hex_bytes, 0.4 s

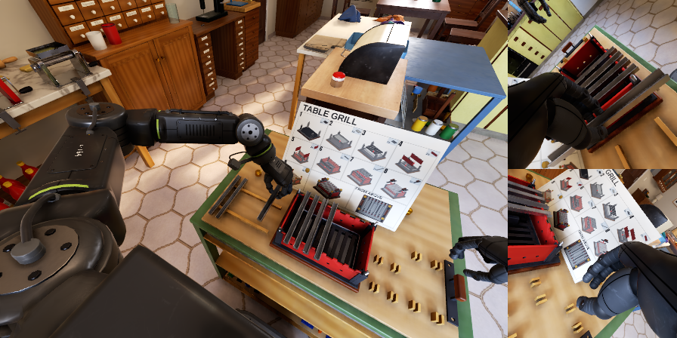R 414 427 125, -1 99 11, -10 -11 99, 18, tips 13 24 104, 20 55 106, 6 55 106, -8 34 55, -18 33 49. L 62 477 329, -1 100 0, -87 -1 49, 10, tips 12 -26 104, 20 -48 105, 5 -48 105, -8 -36 47, -18 -35 43. Base. Head 29 49. Camera 641, 0 75 66, 100 0 0

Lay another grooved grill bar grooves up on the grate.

7FD7FD800800800800C788008008008008008008008008008008008008008008007F03537F4800800800FFF800800800800800800800800800800800800800800800800800800800800
